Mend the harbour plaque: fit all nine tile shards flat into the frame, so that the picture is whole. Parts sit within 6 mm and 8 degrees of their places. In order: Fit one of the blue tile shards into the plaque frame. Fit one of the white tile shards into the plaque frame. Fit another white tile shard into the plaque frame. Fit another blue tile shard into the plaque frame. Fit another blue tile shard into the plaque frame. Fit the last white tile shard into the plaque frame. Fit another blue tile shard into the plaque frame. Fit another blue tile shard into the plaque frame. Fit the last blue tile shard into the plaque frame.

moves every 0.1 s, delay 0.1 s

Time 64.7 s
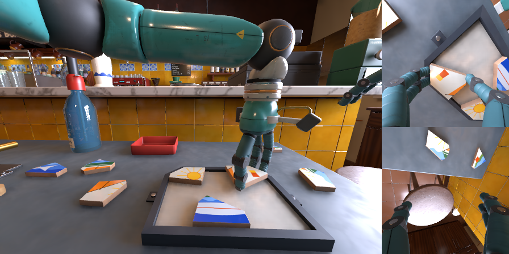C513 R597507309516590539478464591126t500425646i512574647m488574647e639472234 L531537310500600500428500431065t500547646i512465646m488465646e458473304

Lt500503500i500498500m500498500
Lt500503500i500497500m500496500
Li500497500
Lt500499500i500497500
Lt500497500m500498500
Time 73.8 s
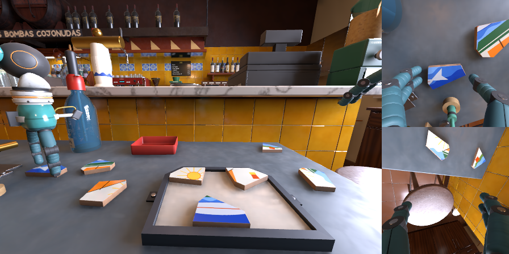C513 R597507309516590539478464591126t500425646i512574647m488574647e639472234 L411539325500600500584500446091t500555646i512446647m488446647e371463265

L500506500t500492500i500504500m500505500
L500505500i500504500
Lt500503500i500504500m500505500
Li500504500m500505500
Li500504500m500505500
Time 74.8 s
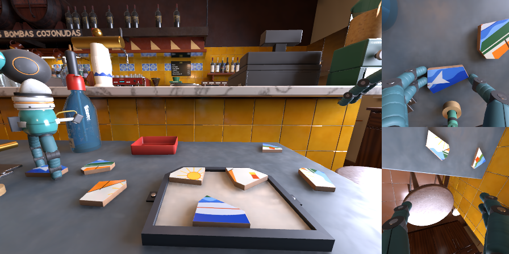C513 R597507309516590539478464591126t500425646i512574647m488574647e638472234 L410541325500600500584500446078t500553646i512457647m488458647e371464266

Li500505500m500505500
Li500505500m500499500
Li500505500m500499500
Li500505500m500498500
Li500505500
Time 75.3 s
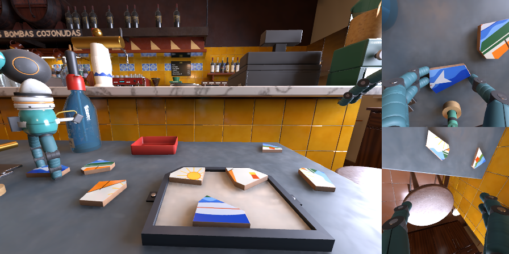C513 R597507309516590539478464591126t500425646i512574647m488574647e639472234 L411541325500600500584500446075t500553646i512462647m488460647e371464266

Li500501500
Lt500492500i500502500m500503500
Lt500488500i500505499m500507499
Lt500485500i500508499m500509499
Lt500490499
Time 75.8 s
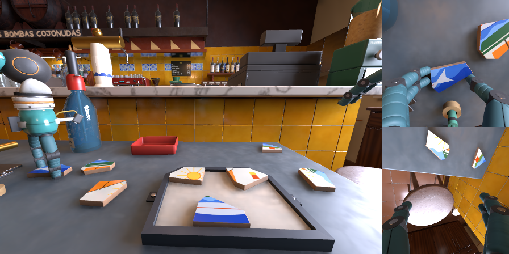C513 R597507309516590539478464591126t500425646i512574647m488574647e639472234 L411541325500600500584500446064t500546646i512465647m488464646e371464266

L500500500t500490499i500510498m500508499
Lt500491499i500511498m500508499
Lt500492499i500512498m500508499
Lt500492499i500512498
Lt500495499i500507499m500502500
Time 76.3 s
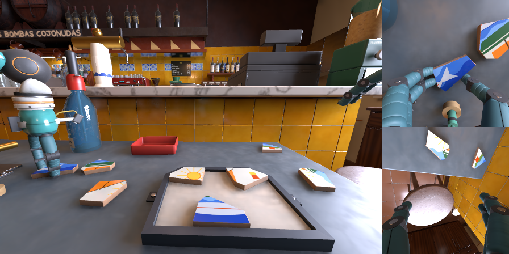C513 R597507309516590539478464591126t500425646i512574647m488574647e638472234 L411541325500600500584500446049t500539645i512471646m488475645e371464266

Lt500499500i500501500m500497500
Lt500501500i500498500m500495500
Lt500503500i500497499m500494500
Lt500504500i500496499m500494500
Lt500506500i500492500m500491501
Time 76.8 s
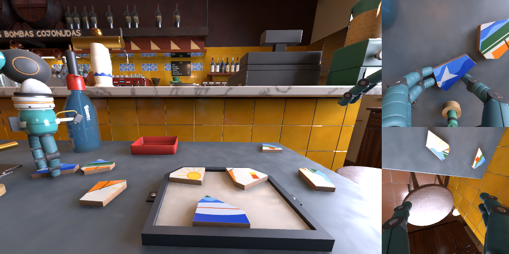C513 R597507309516590539478464591126t500425646i512574647m488574647e639472234 L411541325500600500584500446054t500541645i512468646m488471645e371464266

Lt500503500i500492501m500490501
Lt500499500i500493501m500491501
hold
hold
L500499500501502501500
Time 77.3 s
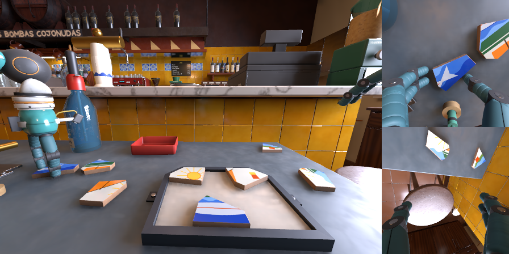C513 R597507309516590539478464591126t500425646i512574647m488574647e639472234 L411541325500600500584500446066t500543645i512460647m488460646e371464266

L500497499504507502500
L500495499507513502500
L501494499508518503500
L500493500505521503500
L500492500498522501500
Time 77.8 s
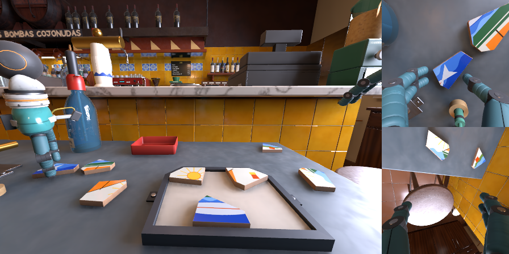C513 R597507309516590539478464591126t500425646i512574647m488574647e639472234 L411540325497600509573508433066t500542645i512459647m488460646e369462263

L499493501493521500500
L500494501492517499500
L500496501493512499500
L500498500496506499500
hold
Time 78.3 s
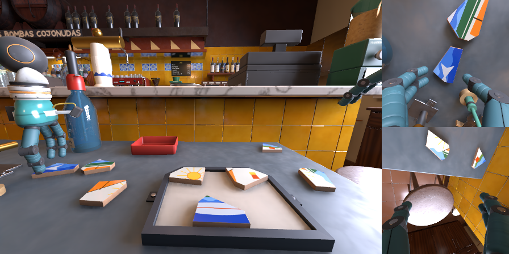C513 R597507309516590539478464591126t500425646i512574647m488574647e638472234 L411536325500600501546501411066t500542645i512459647m488460646e370462264

L500500500500500500500
L500500500
L500501500t500499500
L500502500t500496500i500503500m500503500
L500504501t500498500i500502500m500502500
L500505501t500498500
L500505501t500494500i500505500m500505500
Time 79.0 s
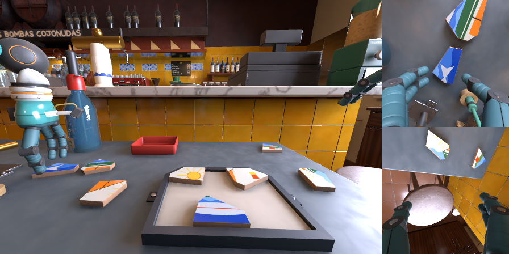C513 R597507309516590539478464591126t500425646i512574647m488574647e639472234 L411537325500600500545500411062t500540645i512461647m488461646e370463265

L501505501t500499500i500501500m500501500
L501505500t500495500i500504500m500504500
L500506500t500501500i500501500m500501500
L500506500t500495500i500505500m500505500
L500505500t500495500i500505500m500505500
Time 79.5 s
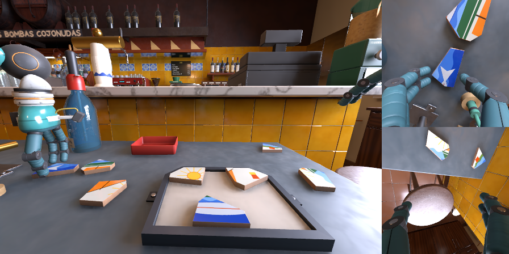C513 R597507309516590539478464591126t500425646i512574647m488574647e639472234 L411540326500600500545500411055t500536645i512464647m488464646e371464266

L500504500i500505500
Lt500495500i500505500m500505500
L500501500t500495500i500505500m500505500
Lt500495500i500505500
Lt500501500i500501500m500505500
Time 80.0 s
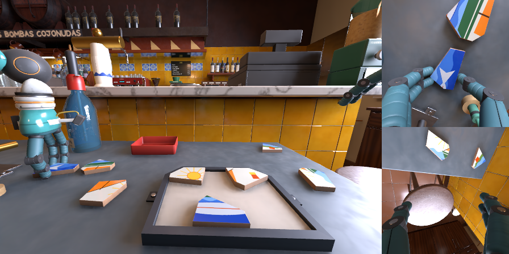C513 R597507309516590539478464591126t500425646i512574647m488574647e638472234 L411541326500600500545500411043t500530645i512470647m488471646e371465266

Lt500499500i500502500m500501500
Lt500495499i500505499m500503500
Lt500490498i500507498m500504499
Lt500488497i500508498m500506498
hold
Li500509498m500507498
L500497500
L500488500
L505477499502501501500
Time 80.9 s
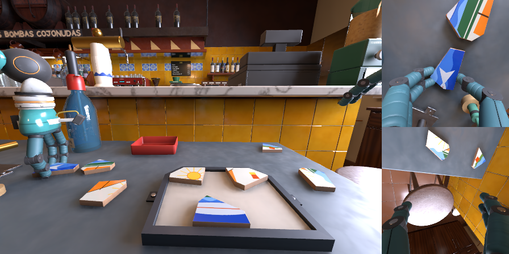C513 R597507309516590539478464591126t500425646i512574647m488574647e639472234 L411540326500600500545500411039t500529645i512471647m488473646e371464266

L516471495507502502500
L528471491512503502500
L540479486514503502500
L548487484512504501500e504495508
L552493484509504499500
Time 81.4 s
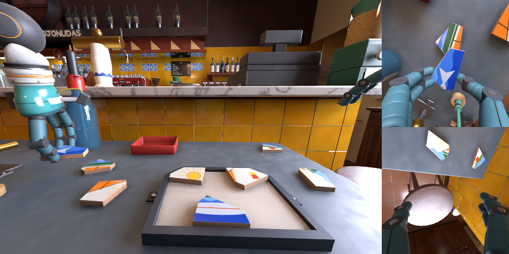C513 R597507309516590539478464591126t500425646i512574647m488574647e639472234 L425528321497598518541517410039t500529645i512471647m488473646e370460263

L552496485505504497500
L552499484500504497500
L551499484497504497500
L552500484496505497500e529508535
L551500484496505497500
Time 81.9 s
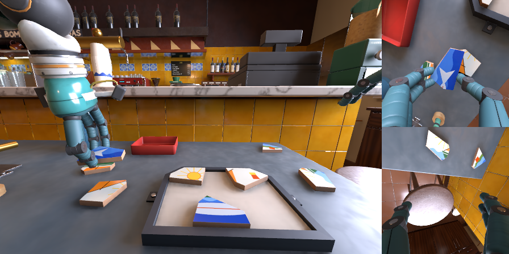C513 R597507309516590539478464591126t500425646i512574647m488574647e639471234 L452526312502598521535519408039t500529645i512471647m488473646e379463277

L552500484498504497500
L552500484499504497500
L552500484501504496500
L551500484502504495500
L551500483503505494500e541506521
